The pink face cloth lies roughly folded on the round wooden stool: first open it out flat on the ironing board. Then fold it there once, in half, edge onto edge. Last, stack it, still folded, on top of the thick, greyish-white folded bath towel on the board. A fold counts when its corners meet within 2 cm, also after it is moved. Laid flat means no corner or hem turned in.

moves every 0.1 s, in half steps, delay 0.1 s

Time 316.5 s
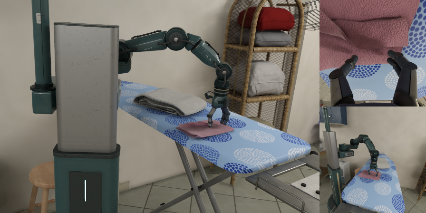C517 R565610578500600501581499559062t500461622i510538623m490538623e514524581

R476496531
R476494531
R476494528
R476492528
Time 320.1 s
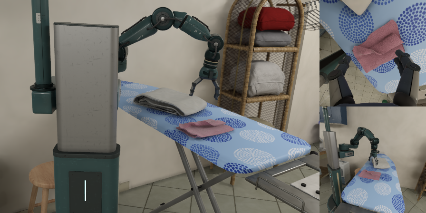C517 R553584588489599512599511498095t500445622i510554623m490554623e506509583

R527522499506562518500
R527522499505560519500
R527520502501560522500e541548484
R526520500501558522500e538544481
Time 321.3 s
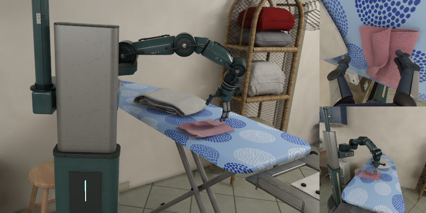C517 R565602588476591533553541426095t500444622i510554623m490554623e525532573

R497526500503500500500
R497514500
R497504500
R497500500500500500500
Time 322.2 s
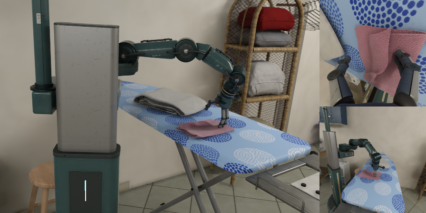C517 R564607588473588538552547428095t500444622i510554623m490554623e526534571

R476496498512500509500
R479498509506500505500
R479498519
R481500522
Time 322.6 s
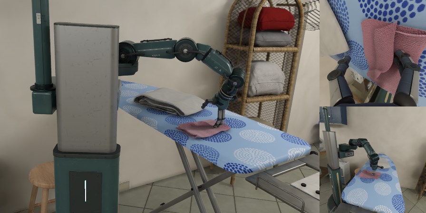C517 R559606589469585543550553431095t500444622i510554623m490554623e525533570

R481500522
R483496521499500498500
R483492521495500496500
R481490522491500495500
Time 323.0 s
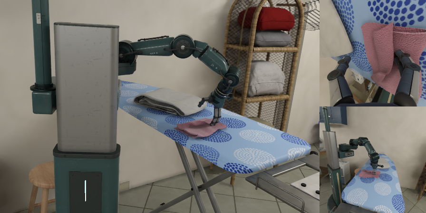C517 R556606593470586542550552431095t500444622i510554623m490554623e523531573

R483488523490500493500
R482490526487500490500
R482496526482500486500
R482498526482500486500
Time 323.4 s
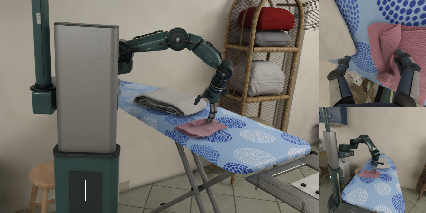C517 R553604599476591534553542426095t500444622i510554623m490554623e517525580

R484498522484500489500
R491498512
hold
hold
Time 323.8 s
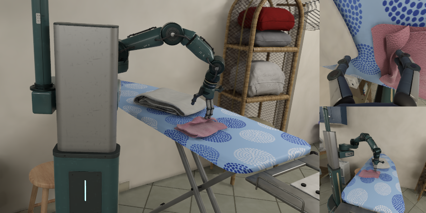C517 R551604603481595525555531423095t500444622i510554623m490554623e512521586

hold
hold
R504498495499500498500t500509500i500493500m500493500
R510498487t500514500i500488500m500488500
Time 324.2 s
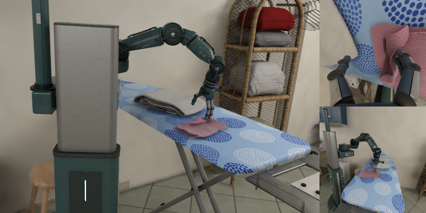C517 R551604602482595525555531423092t500446622i510553623m490553623e512521586

R512498483499500498500i500488500m500488500
R512498483499502498500i500488500m500488500
R512498483t500504500i500488500m500488500
R512498483499500498500t500503500i500488500m500488500
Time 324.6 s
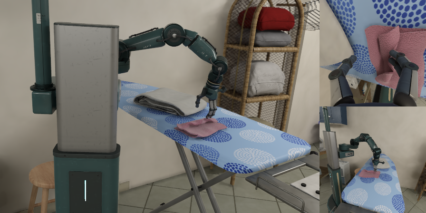C517 R555604598482595524555530422065t500458622i510538623m490538623e514522584

R512498483499500498500t500505500i500488500m500488500
R512498483499502498500t500507500i500488500m500488500
R512498483t500509500i500488500m500488500
R512498483499500498500t500509500i500488500m500488500
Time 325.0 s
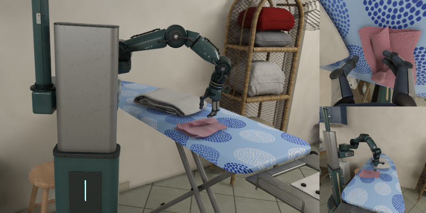C517 R558604595483596524555529421044t500465622i510524623m490524623e516523582

R512498483499500498500t500512500i500493500m500495500
R512498483499502498500t500512500i500495500m500494500
R513498485499502498500t500512500i500496500m500496500e507512492
R512498483t500503499i500497499m500496499e508516491
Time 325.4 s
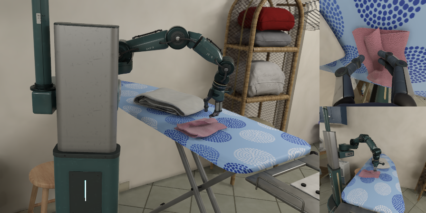C517 R561604591485596523554528421023t500479622i510516623m490516623e517524580

R511498484499500498500t500512495i500488496m500488496
R512498483t500503499i500499499m500498499
R512498483499502498500t500512497i500493498m500492498
R511500484497502500500t500498502i500504502m500505502
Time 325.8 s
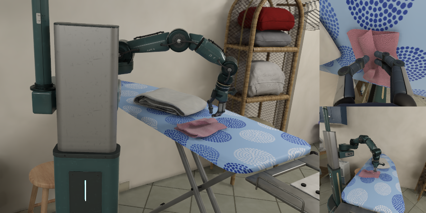C517 R564603587485596522554527420008t500487620i510510621m490510621e519526578

R510506487t500501500i500499500m500499500
R507512490499500498500t500496503i500505502m500505502
R504518495t500498502
R500520497
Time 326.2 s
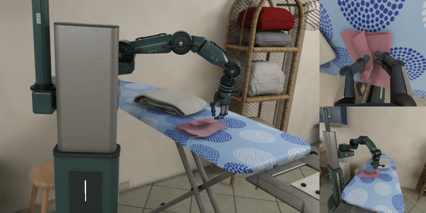C517 R566606585486597521554525420012t500485622i510513623m490512623e521529576

R499520498m500502500
R499522498
R499522498
R497518500
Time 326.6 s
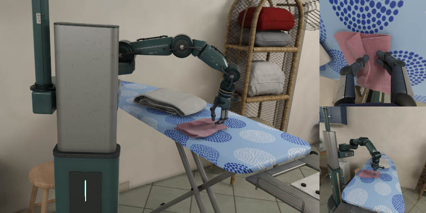C517 R567611585486597521554525420014t500485623i510514623m490514623e522532576

R498510501
hold
hold
R495500504498504497500t500496500i500504500m500504500
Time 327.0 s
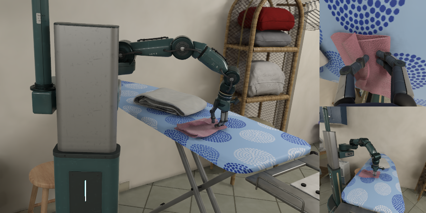C517 R567613585486597521554525420014t500485623i510514623m490514623e522533576

R493500508492506493500t500488500i500514500m500514500
R492500509490506493500t500480499i500526499m500526499
R493502508487506493500t500476500i500535498m500534498
R495504506484504492500i500532496m500531496
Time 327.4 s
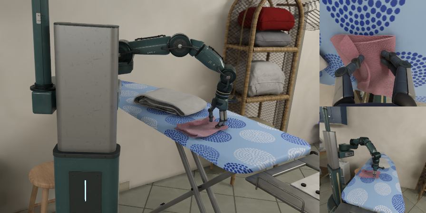C517 R566613587492599514551516416052t500467623i510533623m490533623e519530580

R495504506483502491500i500525496m500525496
R496504505490502493500t500495499i500516496m500516496
R495502504495504496500t500498500i500508499m500508499
R495500504t500502500i500500502m500499502
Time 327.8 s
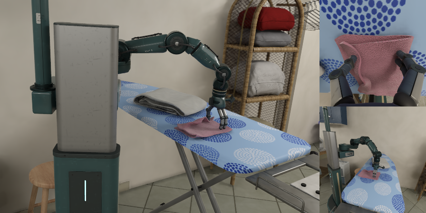C517 R565613588497600506550507413085t500457622i510557619m490557619e516529584

R495500506499502498500t500508500i500487504m500486504
R495500506499502498500t500517499i500477504m500477504
R494500505t500528494i500469501m500469501
R495500506498502501500t500532491i500469498m500469498
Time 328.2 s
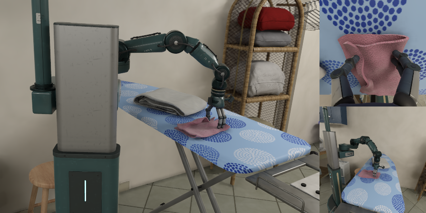C517 R564613589498600505549505413051t500473621i510538623m490538623e515528585

R496500508t500521493i500479498m500479498
R496500505499502498500t500517494i500478495m500479495
R496500505t500508499i500487497m500487497
R495498506t500501503i500495500m500495500
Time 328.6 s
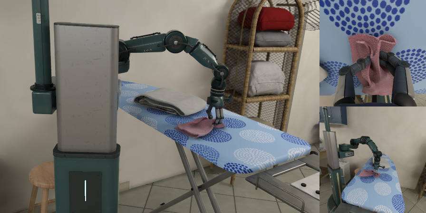C517 R564613590498600504547504412008t500493616i510516621m490516621e515528586

R495498506500502500500t500498504i500498501m500498501
R495500504t500497503i500499500m500498500
R495502504t500497502i500499500m500498500
Rm500499500
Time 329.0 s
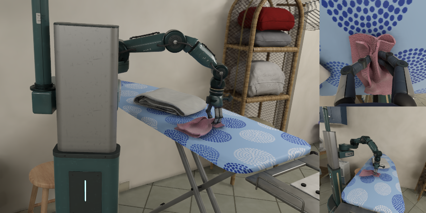C517 R564613591498600504547504412012t500491619i510517622m490517622e515528587

R497500502t500497502i500500501
Ri500501501m500500501
Rt500497502
hold
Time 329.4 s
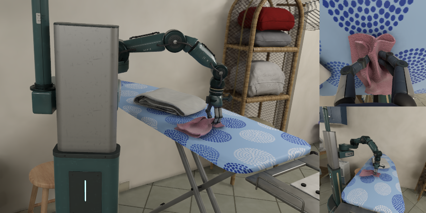C517 R563613592498600504547504412015t500489621i510518623m490518623e514528587

hold
R499502496503500500500t500487505i500510503m500510503
R500502493504500502500t500465506i500528504m500526504
R501502494t500452501i500542500m500541500
R499504498500502500500t500457496i500538496m500537497
R497508500497502500500t500467491i500533492m500534492
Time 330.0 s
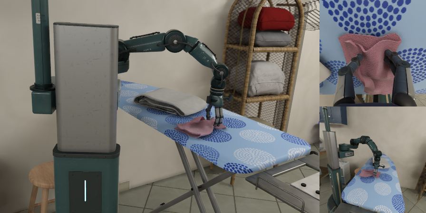C517 R564612591498600505546506412075t500454627i510544627m490544627e515528586

R498508497497500500500t500478490i500525491m500524491
Rt500490494i500517492m500516492
R499500496499500498500t500503501
Rt500507504i500503499m500503499
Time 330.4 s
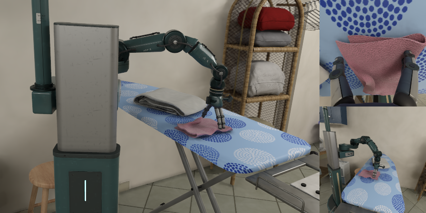C517 R564614591498600504546504411106t500429618i510573618m490573618e515528587

R499498498t500507504i500498502m500493504
Ri500490505m500489506
R499500498497500500500i500489505m500489505
Ri500490504m500492503
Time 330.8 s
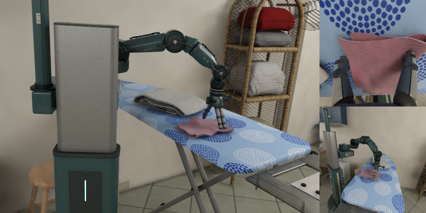C517 R564614590499600503546503411106t500436622i510570620m490568621e515528587

Ri500493502m500494502
Ri500494502
Rm500497501
R497500500500500500500i500496502
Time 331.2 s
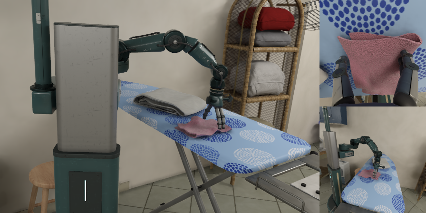C517 R564614590499600501546502411106t500436622i510563623m490562623e515528587

hold
R497500502m500498501
R495500504
R494500505
R495500504500500500500
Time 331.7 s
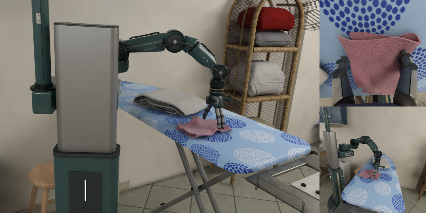C517 R564614591499600501546501411106t500437622i510562623m490562623e514528587

R495500504m500499501
hold
R497500502
R495500504m500499500
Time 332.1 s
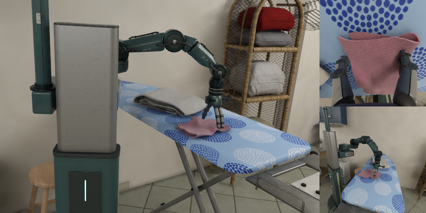C517 R563614592499600501546501411106t500437622i510562623m490562624e514528588

R495500504i500498501
R497500502
R495500504
R495500504
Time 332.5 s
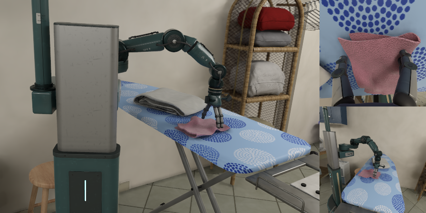C517 R563614592499600501546501411106t500437622i510562623m490562623e513527589

R495500504
R496500505
hold
R497500502
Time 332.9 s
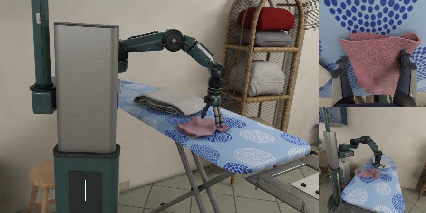C517 R562614593499600501546501411106t500437622i510563623m490563623e513527589

R495500504m500499500
R494498505
hold
R498500501
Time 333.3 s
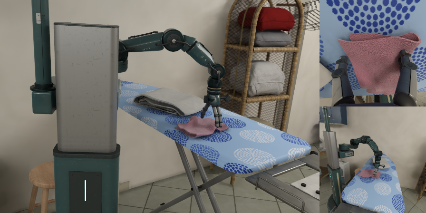C517 R562613594499600501546501411106t500437622i510562623m490562623e513527590

hold
R499500498
R499496498m500500501
R499484498499500498500
R497468500499498498500i500499500
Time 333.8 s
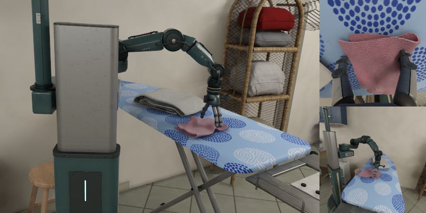C517 R562613594499600501546501411106t500437622i510562624m490562623e513527590

R492452499499486498500i500501500
R486444495500472500500i500502499
R481450495500458500500m500500499
R475460494500444500500
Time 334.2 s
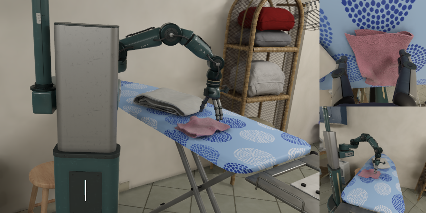C517 R560603594500600500559500419106t500437622i510562624m490562624e508518590

R472464494500434500500
R471466492500432500500m500501500
R471468492500430500500
R471468492498430501500
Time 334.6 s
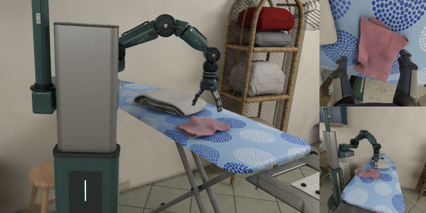C517 R555596593501600500587499451106t500437622i510563623m490563623e503512590

R471468492498430501500e470478500
R470466490500430500500
R470466490500430500500
R471468492501430502500
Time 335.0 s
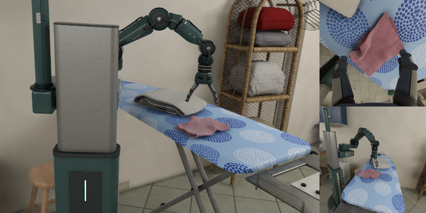C517 R548588591501600500600499509106t500437622i510563623m490563623e495505589

R475472491501438502500
R478476494500448500500
R482482496498460501500
R488488497498474501500
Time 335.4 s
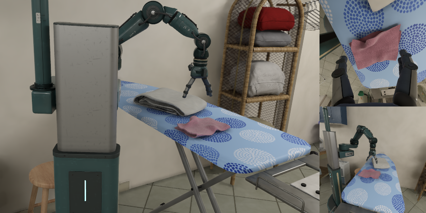C517 R544583590501600501588499548106t500437622i510563623m490563623e491501588

R495494496500488500500
R499498498500496500500
hold
hold
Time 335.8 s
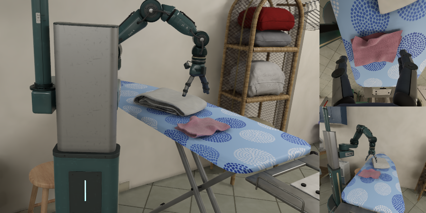C517 R542581589500600500581500559106t500437622i510563623m490563623e490500588

R498514497t500504500i500496500m500496500
R495530496502498499500t500512500i500488500m500488500
R495542496502496499500i500488500
R495546496500496500500t500510499i500490499m500490499
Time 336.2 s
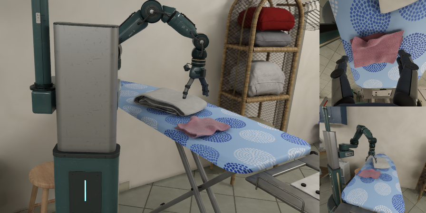C517 R542586589500600501580499560095t500444623i510554624m490555624e491502588

R494548495500496500500t500501500i500499500m500499500
R494550495t500513502i500490502m500490502
R495550496500496500500t500499500i500498500m500498500
R495548496t500500499
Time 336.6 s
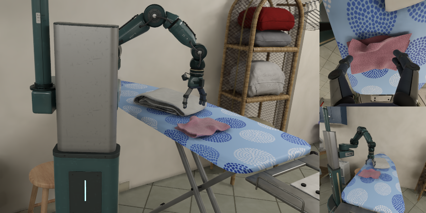C517 R541597588500600501579499562078t500454624i510546624m490547624e495506588

R495540496500498497500t500501499i500498499m500499499
R496534498t500518500i500487500m500487500
R497528500500498500500t500500499i500502500m500501500
R499524498t500495499
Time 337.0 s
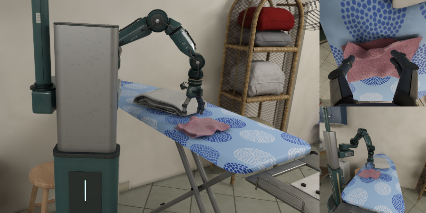C517 R540606588501600501578499563064t500461623i510539624m490540624e498510588

R499524498m500507499
R497524500
R497524500
R499520498
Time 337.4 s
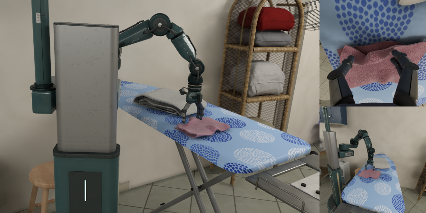C517 R540611588501600501577499563080t500452622i510547624m490547623e500514588

R499512498
hold
hold
hold
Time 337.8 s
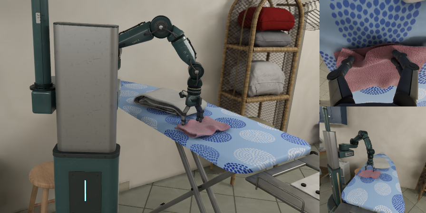C517 R540614588501600501577499563080t500452622i510547623m490547623e501515588

R498500497t500496500i500504499m500504500
R496500495500498500500t500486500i500514499m500514500
R495500494t500481499i500519499m500519499
R495500494500496500500t500486498i500518497m500518497
R495502494t500495498m500512496
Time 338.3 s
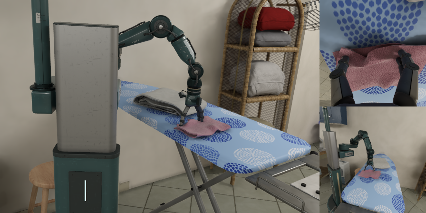C517 R540614587501600501576499565106t500436622i510566622m490565622e500514587

R495500494500498500500t500500499i500499501m500506498
R495500494500498500500t500501500i500496502m500498501
R495500496500498500500t500501501i500495502m500494503
R495498496500498500500t500502501m500493502
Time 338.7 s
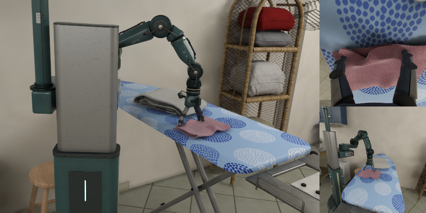C517 R539614586501600501575499566106t500436621i510565623m490567622e500514587

R494498495500498500500t500502502m500495502
R495500494500498500500i500499500m500496501
R495500494500498500500m500497501
Rm500497501
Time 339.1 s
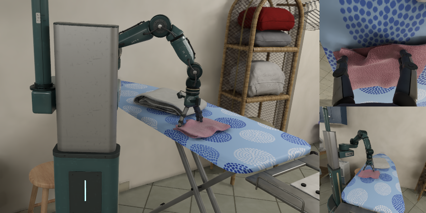C517 R538614585500600500574499567106t500438623i510563623m490563623e500514586

hold
Rt500499499
hold
R499498498t500502499i500495500m500494500
R499484498t500510499i500488500m500487500
R498470497t500511500i500488500m500488500
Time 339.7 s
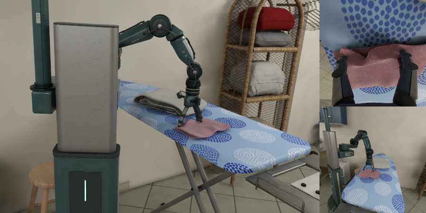C517 R538613585500600500574499567105t500439623i510559623m490559623e499513586

R495468496t500510500i500489500m500489500
R492472496500502500500t500508500i500489500m500489500
R491482495i500489500m500489500
R490490493502502499500t500505500i500489500m500489500
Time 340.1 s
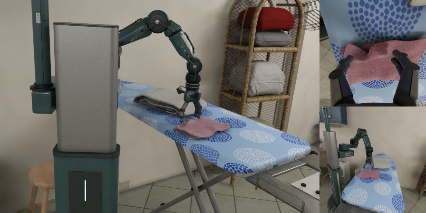C517 R537607584501600500575499567077t500452623i510544623m490544623e496509586

R490496493502504499500t500506500i500489500m500489500
R488498491502504499500t500508500i500488500m500488500
R490498490t500509500i500488500m500488500
R490498493500502497500t500509500i500489500m500489500
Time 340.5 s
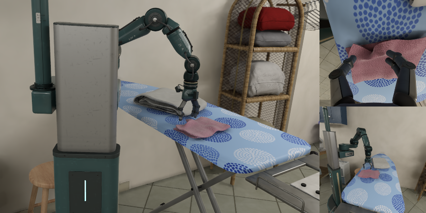C517 R535606583502600502576498565057t500460623i510531623m490531623e495507585

R490500493502504496500t500508500i500495500m500494500
R488498491t500508500i500496500m500496500
R488498491502502499500i500499500
R490498493502504499500t500513497i500488497m500489497
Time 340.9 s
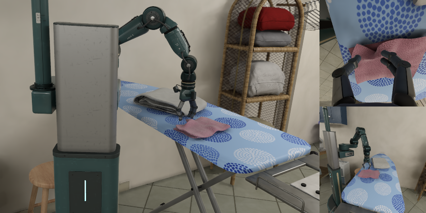C517 R533606581503600502577496563041t500468623i510524623m490523624e493506584

R490498493502504499500t500504500i500499500m500499500
R488500491502502499500t500505499i500497499m500498499
R488500491502502499500t500500501i500504501m500505501
R490498493502504499500t500501500
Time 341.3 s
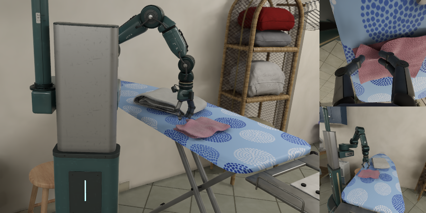C517 R531606580505600504579494561028t500477622i510519623m490519623e491505582

R490498493502504499500
R490498493502502499500m500501500
R488500491500502497500
R488502491500502497500
